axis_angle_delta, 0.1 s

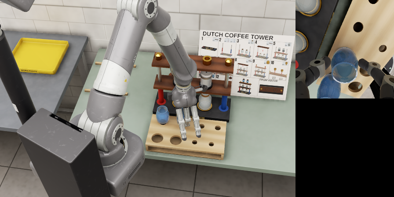R 501 -36 110, -1 0 -100, -70 -71 0, 59, tips 0 -43 176, 30 124 157, 0 40 178, -30 124 157. Base. Camera -469 -607 1451, 53 42 -74, 55 -83 -7

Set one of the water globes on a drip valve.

position: 0.0 0.0 -0.3; rotation: 0.04 -0.99 -0.14 0.3; gripper: 4.0; thumb: 0.0 0.6 0.0; index: 0.0 0.0 0.0; middle: 0.0 -0.6 0.0; ring: 0.0 0.0 0.0
base: 0.0 0.0 0.0
